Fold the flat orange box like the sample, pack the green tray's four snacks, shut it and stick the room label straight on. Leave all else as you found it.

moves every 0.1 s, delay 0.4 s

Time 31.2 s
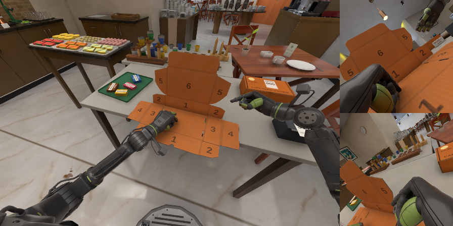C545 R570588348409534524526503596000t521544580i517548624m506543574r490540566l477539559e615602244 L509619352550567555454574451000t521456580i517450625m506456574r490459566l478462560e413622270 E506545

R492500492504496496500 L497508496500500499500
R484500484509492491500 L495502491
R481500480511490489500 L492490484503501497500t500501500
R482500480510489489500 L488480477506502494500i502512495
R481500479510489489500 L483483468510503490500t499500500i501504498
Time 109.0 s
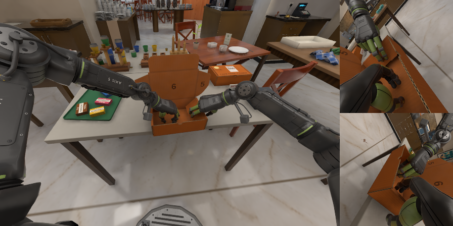C545 R540612353492592537400494494064t515515624i524594625m506595625r490540566l478539559e608577278 L500617351499599515401501487027t514474625i524432626m506433626r490460566l479461559e425525311 E506545

Rt500503500i500493500m500498500r500500499l500500499
Rt500503500i499493500m500498500
Ri499493500m500498500 Lt502498500
Rt500502500i499492500m500498500 Li500505500
Rt500502500m500497500
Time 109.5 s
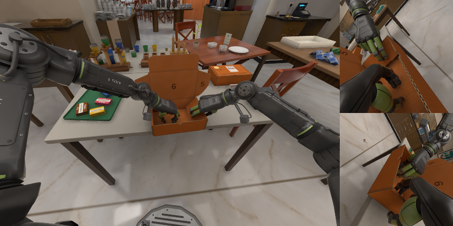C545 R540613353493592537400494494053t515522623i524591625m506589625r490541564l479539557e608577278 L500617351500599515401502488027t514474624i524432625m506433626r490460566l479461559e425525310 E506545

Rt500502500i500492501
Rt500502500
Rt500502500i500493500m500498500
Li500505499
Rt500502500i499493500m500498500
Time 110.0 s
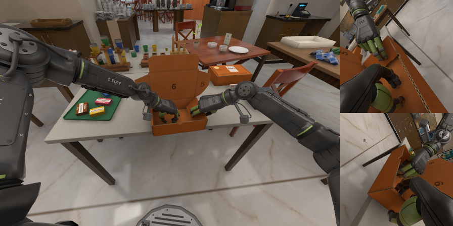C545 R540613353493592537400494494047t516525624i524588625m506586625r490541563l479539557e608577278 L500617351500599515401502488026t515473624i524433626m506433626r490460566l479461559e425525310 E506545

Ri499493500m500498500
Rt500502500m500498500 Lt501500500
Rm500498500 Li499506499
Rt500502500i500493500m500498500
Rm500498500
